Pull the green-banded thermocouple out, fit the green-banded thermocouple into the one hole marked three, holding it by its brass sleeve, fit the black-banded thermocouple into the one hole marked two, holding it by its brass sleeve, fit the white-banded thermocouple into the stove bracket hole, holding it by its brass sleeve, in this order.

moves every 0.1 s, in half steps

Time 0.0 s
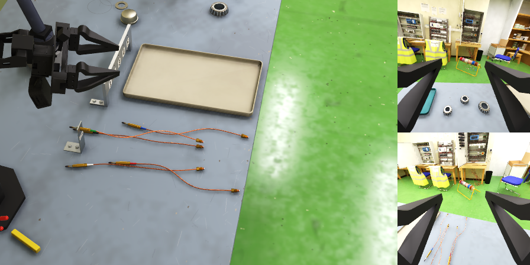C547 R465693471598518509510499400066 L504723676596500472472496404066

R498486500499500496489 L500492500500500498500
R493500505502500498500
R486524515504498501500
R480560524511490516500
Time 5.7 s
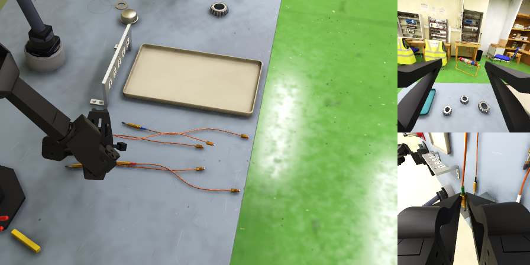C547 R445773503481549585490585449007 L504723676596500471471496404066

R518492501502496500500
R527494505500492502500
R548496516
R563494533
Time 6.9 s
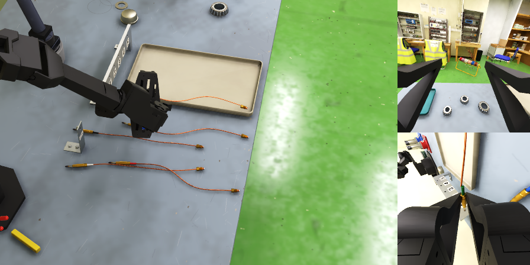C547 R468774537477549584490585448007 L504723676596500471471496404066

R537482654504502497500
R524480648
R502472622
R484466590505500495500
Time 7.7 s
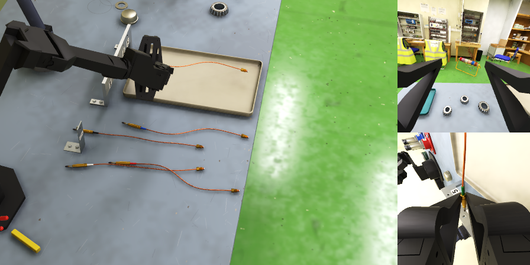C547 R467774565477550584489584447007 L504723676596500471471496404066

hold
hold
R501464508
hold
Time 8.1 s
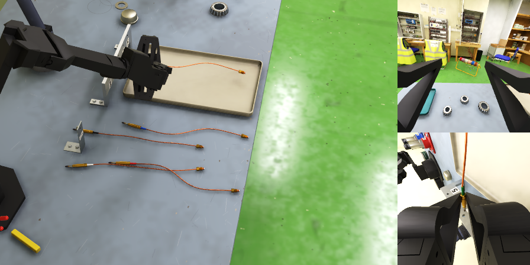C547 R466774565478550584489584447007 L504723676596500471471496404066

hold
hold
hold
hold
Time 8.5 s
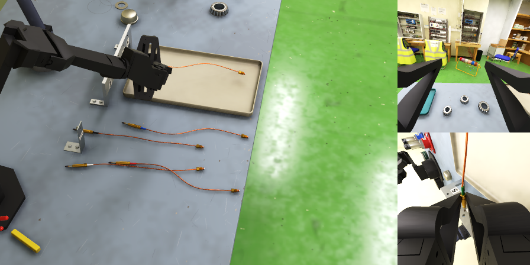C547 R466774565478550584489584447007 L504723676596500471471496404066

hold
hold
R490462512507496495500
R481458516507492497500
R479458516
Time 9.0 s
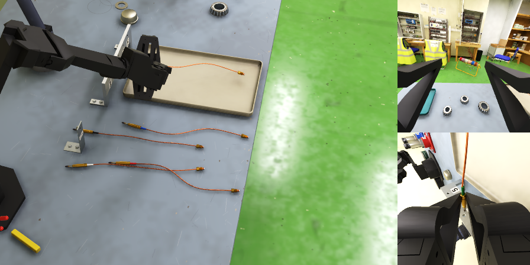C547 R466774566477549584489584447007 L504723676596500471471496404066

R484460513507492497500
R492462510
hold
hold
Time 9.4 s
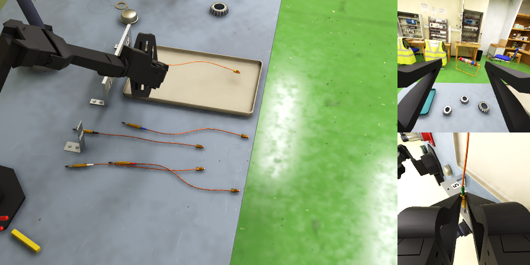C547 R463773567474548584490585448007 L504723676596500471471496404066

hold
hold
hold
hold
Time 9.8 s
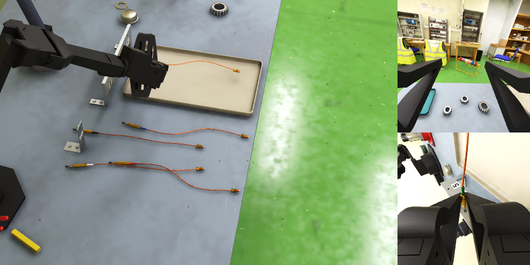C547 R463773567473548584490585448007 L504723676596500471471496404066

hold
R493468507501504494500
R485470509499506494500
R478470510501508494500
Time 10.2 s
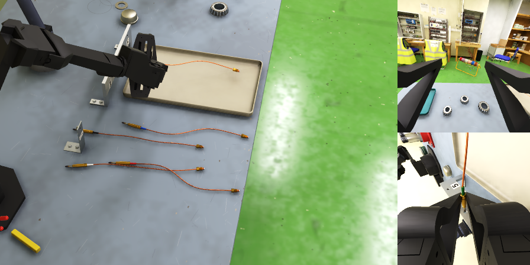C547 R463773566475549583490584447007 L504723676596500471471496404066

R476470513507504493500
hold
R493468507
hold
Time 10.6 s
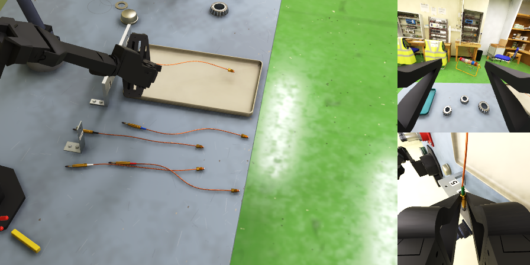C547 R460774567477549584489585448007 L504723676596500471471496404066

hold
hold
hold
R495464507
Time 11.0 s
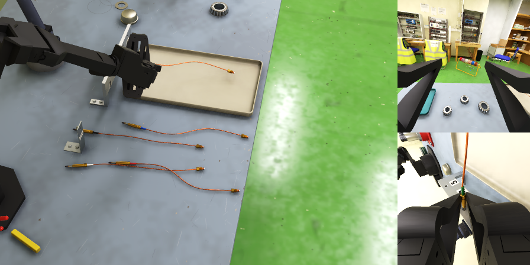C547 R459774567477549584489585448007 L504723676596500471471496404066

R491464508
R486464511
R484468513505496495500
R482482513504496497500
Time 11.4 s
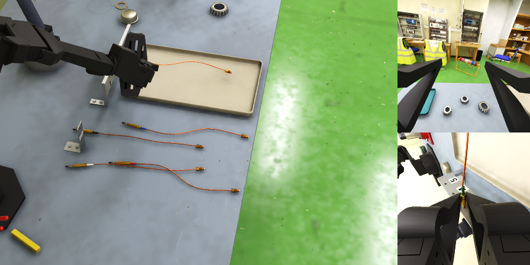C547 R458773567477549584489585448007 L504723676596500471471496404066

R484494513504496499500
R480500514502494500500
R476500515
R473488517502492498500
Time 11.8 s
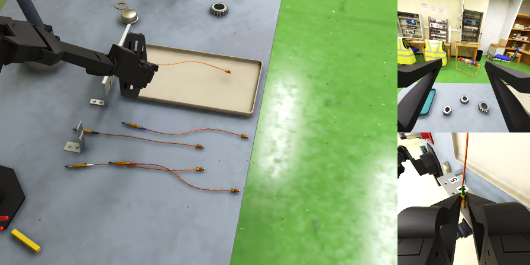C547 R458773567477548584489585448007 L504723676596500471471496404066

R465476521
R452474527503490493500
R435476534503488493500
R420478541503486493500
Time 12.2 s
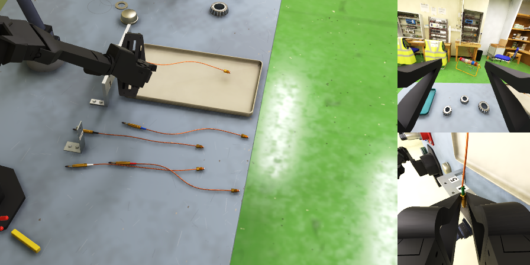C547 R457773567478549584489585448007 L504723676596500471471496404066

R405480548503480493500
R408486550502474500500
R412490551503466506500
R412492553504458509500
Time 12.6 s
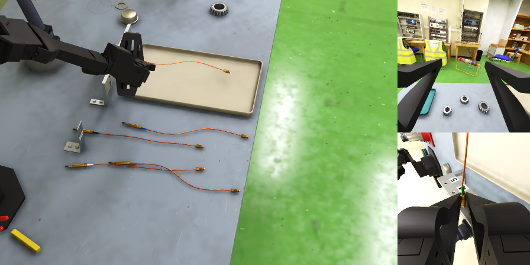C547 R457773568479549584489585448007 L504723676596500471471496404066

R412492551505456513500
R413486549503464506500
R409480547504472497500
R409480545503480493500
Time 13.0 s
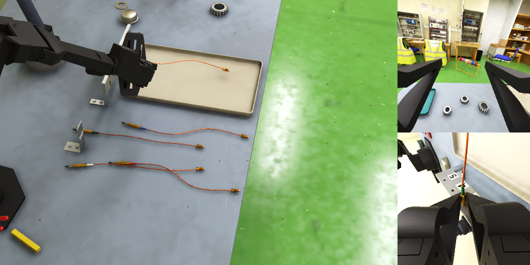C547 R456773568473548583490585448007 L504723676596500471471496404066

R409482545503486493500
R415488546502484502500
R415490548503478507500
R406484554503470504500
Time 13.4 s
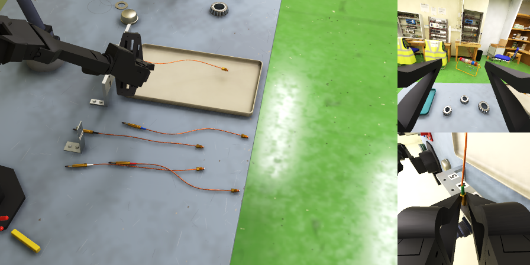C547 R455773568476548584489585448007 L504723676596500471471496404066

R397476560504466497500
R396472562505466495500
R396472562505466495500
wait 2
R449474534506484497500
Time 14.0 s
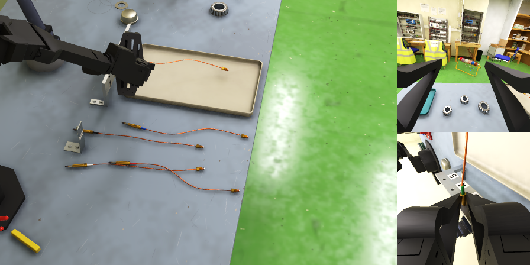C547 R455773568476549584490585448007 L504723676596500471471496404066

R498474509505498495500
R516474499505504495500
R524474496505506495500
R518476501505504495500
R511478504505502495500
R509478504
hold
hold
R509478504503502495538
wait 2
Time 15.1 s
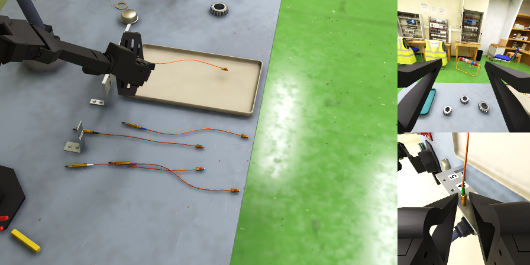C547 R456773568476549584490585448021 L504723676596500471471496404066

hold
hold
hold
hold
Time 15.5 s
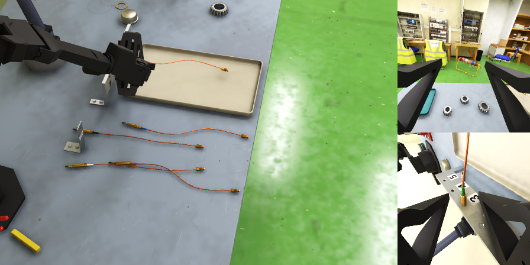C547 R456773568476549584490585448045 L504723676596500471471496404066

hold
R509468492
R513452469505498495500
R517436450507486474500
R526424442513466441500
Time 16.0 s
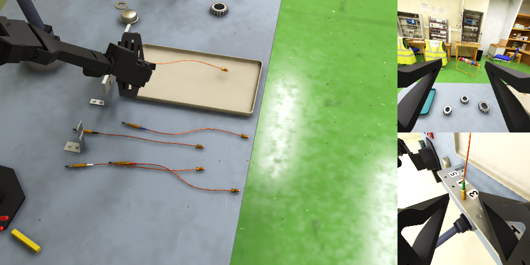C547 R456771564475550583497586448045 L504723676596500471471496404066

R526428444518444409500
R518442452519428393500
R514450457520420387500
R511456459522416386500
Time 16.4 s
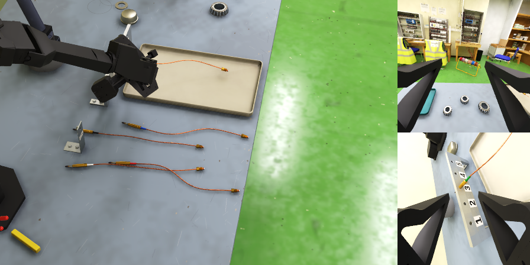C547 R458767555471556578560574470045 L504723676596500471471496404066

R509460462522414388500
R509464462522412390500
R508466464523410392500
R506466464525408394500
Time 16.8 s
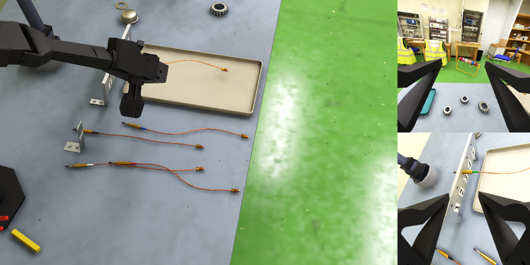C547 R457766549466564569594528520045 L504723676596500471471496404066

R506468466526404398500
R506468466526402402500
R505470471525400404500
R499470474525398406500
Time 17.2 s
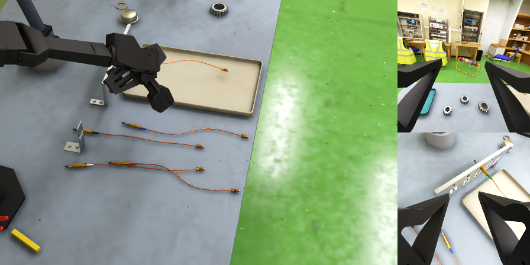C547 R456766544464571561574482565045 L504723676596500471471496404066

R498470476526394410500
R496472476526390412500
R493476475527388416500
R487482472526386422500
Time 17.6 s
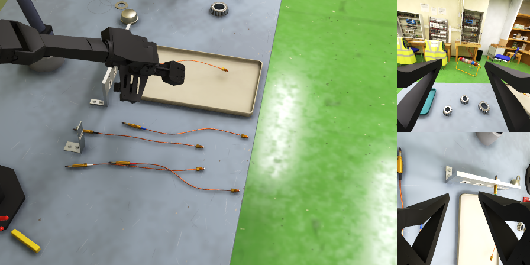C547 R456767538463579550508450586045 L504723676596500471471496404066

R484484470525384426500
R482486469524382430500
R482486471522380433500
R484486470522378435500
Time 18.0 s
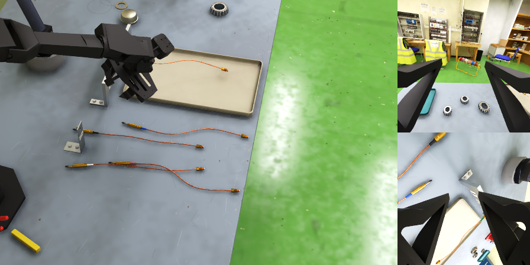C547 R454768532465586536431450552045 L504723676596500471471496404066

R485486472523376437500
R487488474522374441500
R489490474520374443500
R487490472519372448500
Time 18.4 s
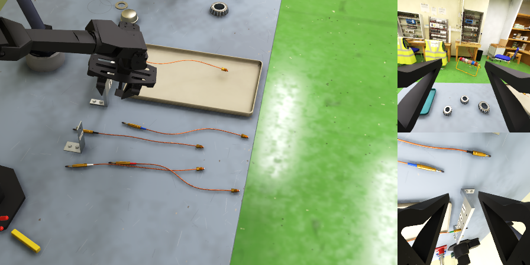C547 R452769527469592523405473484045 L504723676596500471471496404066

R484492468518370452500
R479492465514368457500
R477496464513368461500
R473500462510370464500
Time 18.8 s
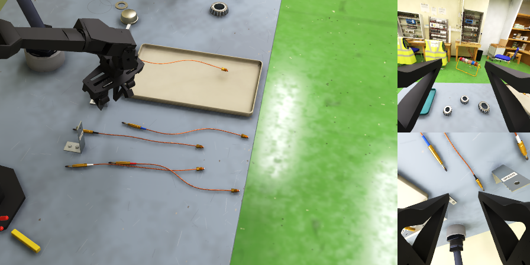C547 R450770522474596512433491426045 L504723676596500471471496404066

R471510465509390472500
R472520471506424479500
R478520478504456487500
R488510488
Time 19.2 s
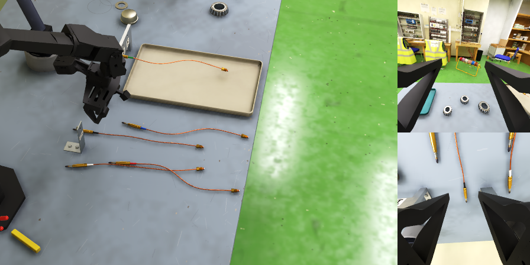C547 R445775516480598503478499402045 L504723676596500471471496404066

hold
hold
hold
R487516506502496498474
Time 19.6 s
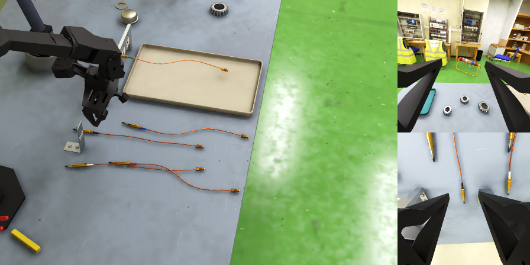C547 R444776516480598503480499402045 L504723676596500471471496404066

R475544509
R465562511502494500500
R466564512
R473556509
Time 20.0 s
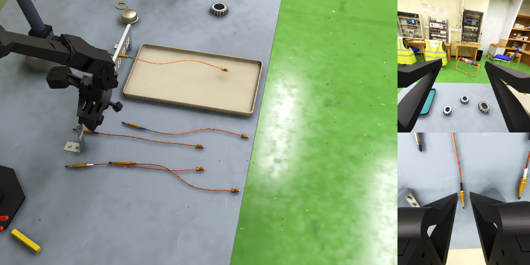C547 R439786517480598503482499402019 L504723676596500471471496404066

R483546507
R491530506
hold
hold
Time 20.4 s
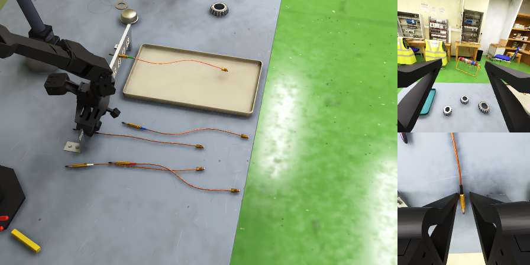C547 R438790517480598503482499402018 L504723676596500471471496404066

R497506505500498498482
hold
R496506503500498500500
hold
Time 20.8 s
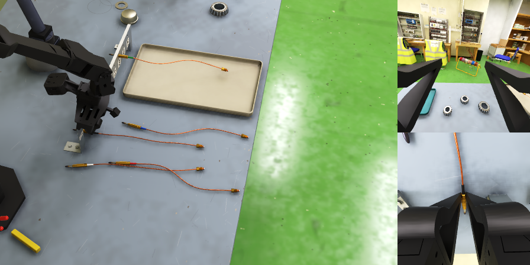C547 R438790517480598503482500402007 L504723676596500471471496404066

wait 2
R509472502501500496500
R519440503503502493500
R525404505505502493500
R537384515
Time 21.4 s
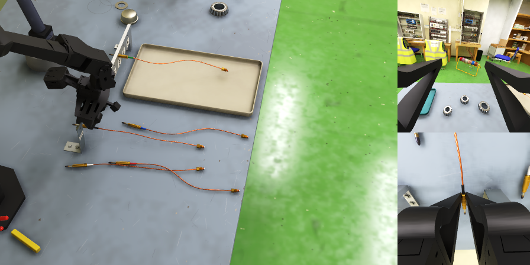C547 R439785517480598503482499402007 L504723676596500471471496404066

R561398533505502495500
R585422553502502498500
R604444576
R607464592
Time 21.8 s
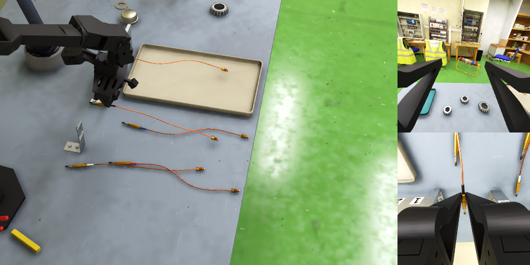C547 R449773524481598503481500402007 L504723676596500471471496404066

R606476608502500498500
R596484622504498499500
R576490632
R553492631
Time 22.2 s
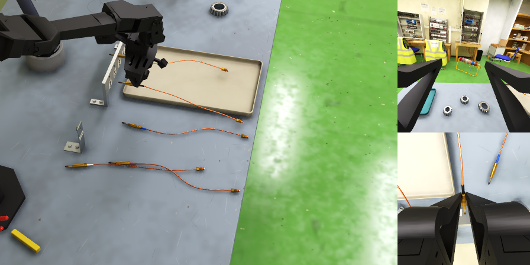C547 R466772543480598503480499402007 L504723676596500471471496404066

R516496609504500499500
R485494582
R469480555506500497500
R472466534507500495500
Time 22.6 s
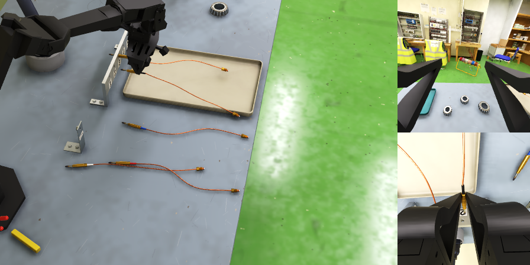C547 R464774554479598503480499402007 L504723676596500471471496404066

R482462522507500493500
hold
hold
hold
hold
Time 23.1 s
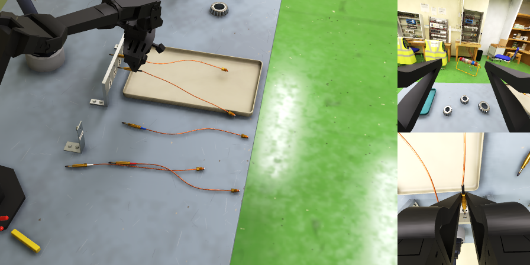C547 R463774555480598503480499402007 L504723676596500471471496404066

R485466507499500496500
R473466507495498497500
R468466512501498496500
R468466516511496494500
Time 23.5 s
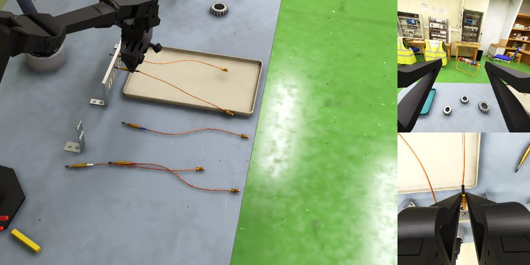C547 R461774555479598500480496402007 L504723676596500471471496404066

R475466517515498493500
hold
hold
hold
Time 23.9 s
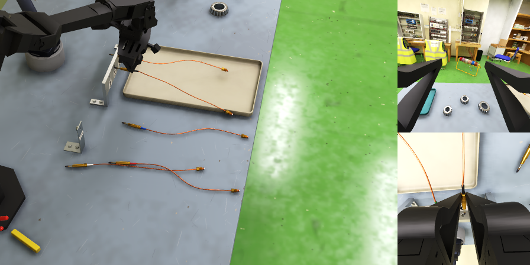C547 R461773555482598504478500402007 L504723676596500471471496404066

R499476514506494501500
R518480511
R514480512
R506482509504496501500
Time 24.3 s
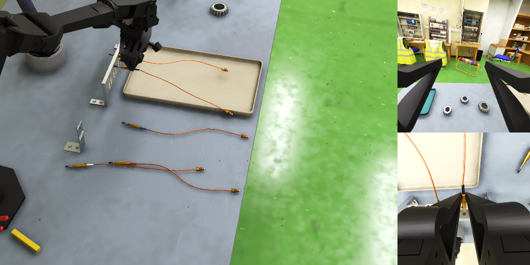C547 R461773556481598504481500402007 L504723676596500471471496404066

R501480504
hold
hold
R511482504505498493500
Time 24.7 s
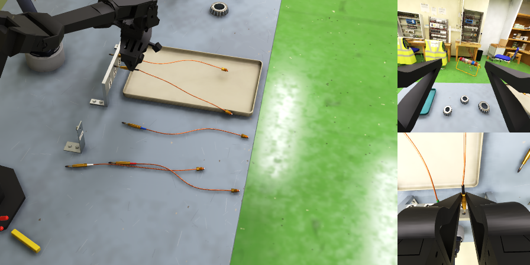C547 R461773555479598504481500402007 L504723676596500471471496404066

R517484505504498489500
hold
R513482504
R509482504
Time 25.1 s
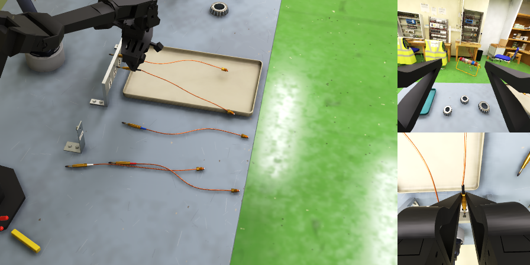C547 R462773555482598504481500402007 L504723676596500471471496404066

hold
hold
hold
hold
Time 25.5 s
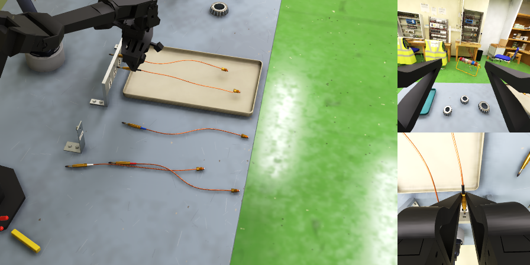C547 R462773555482598504481500402007 L504723676596500471471496404066

hold
hold
hold
hold
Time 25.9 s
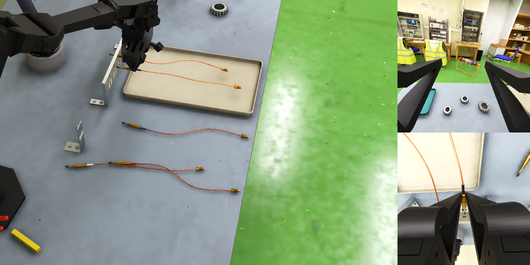C547 R462773555482598504481500402007 L504723676596500471472496404066

hold
hold
hold
hold
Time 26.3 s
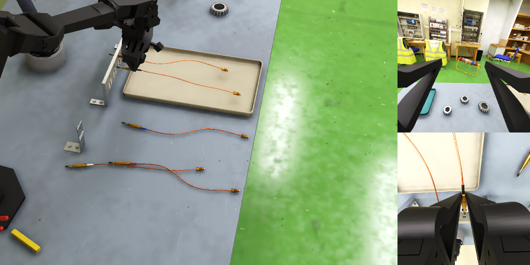C547 R462773555482598504481500402007 L504723676596500471472496404066

hold
hold
hold
hold
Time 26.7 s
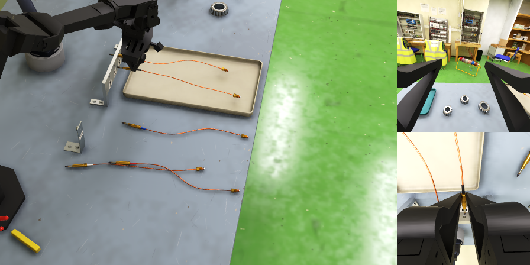C547 R462773555482598504481500402007 L504723676596500471472496404066

hold
R491482508499500496500
R479480510496500499500
R472476511502500500500
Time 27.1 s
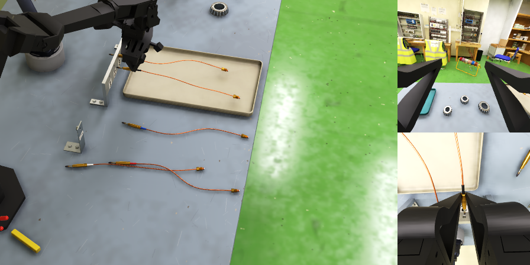C547 R462773555482598502481499402007 L504723676596500471472496404066

R470470512508498499500
R481468508511500496500
hold
hold
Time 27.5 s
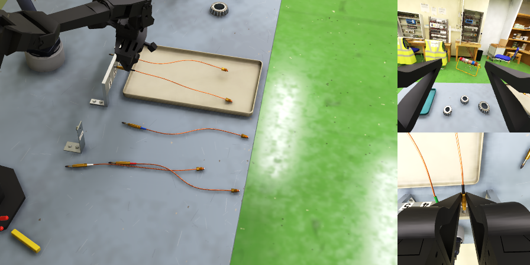C547 R458774556481598503481500402007 L504723676596500471472496404066

hold
R493466507
R488466510
R482466512506498497500
